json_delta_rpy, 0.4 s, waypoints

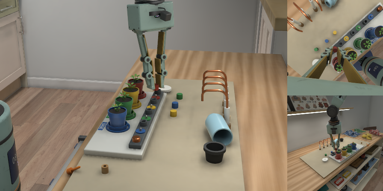R 597 -28 959, 5 -14 -99, -95 -32 0, 19. Base. Camera 348 -1257 1412, 16 91 -37, 98 -17 -1

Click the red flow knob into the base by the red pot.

{"arm": {"position": {"x": 0.4, "y": -0.6, "z": -8.1}, "rotation": {"roll": 0.8, "pitch": -0.3, "yaw": 0.0}, "grip": 0.06}, "base": {"forward": 0.2, "left": 0.4, "turn_left": 0.1}}
